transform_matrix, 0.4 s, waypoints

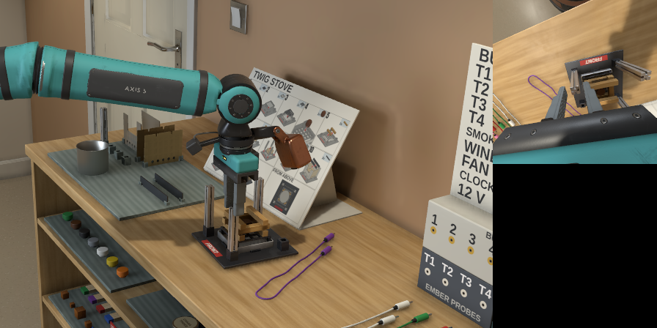R 486 -394 131, 1 0 -100, 43 90 0, 32. Base. Camera -669 -1296 795, 74 56 -36, 62 -79 4
matrix: -0.905 0.426 0.009 0.486 0.426 0.905 -0.002 -0.394 -0.010 0.002 -1.000 0.131; gripper: 0.032
base: 0.000 0.000 0.000

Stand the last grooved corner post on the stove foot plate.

matrix: -0.915 0.403 0.000 0.541 0.403 0.915 0.002 -0.260 0.001 0.002 -1.000 0.172
